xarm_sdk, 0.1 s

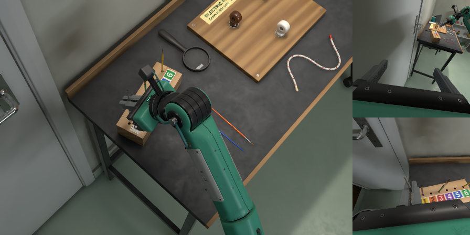R 383 -612 186, 72 14 -68, 20 -98 0, 4. L 472 101 253, 25 -90 -35, -97 -26 -3, 110. Camera 48 -333 1083, 23 -34 -91, -74 -67 6
right.set_servo_cartesian([383.0, -611.7, 185.8, 179.9, -47.5, 11.3])
right.set_gripper_position(29)
left.set_servo_cartesian([471.9, 101.4, 252.8, -175.6, -69.3, -79.2])
left.set_gripper_position(850)

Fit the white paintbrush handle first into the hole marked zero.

right.set_servo_cartesian([384.5, -611.1, 183.3, 179.9, -47.6, 11.3])
right.set_gripper_position(0)
left.set_servo_cartesian([471.2, 101.8, 253.0, -175.4, -69.4, -79.4])
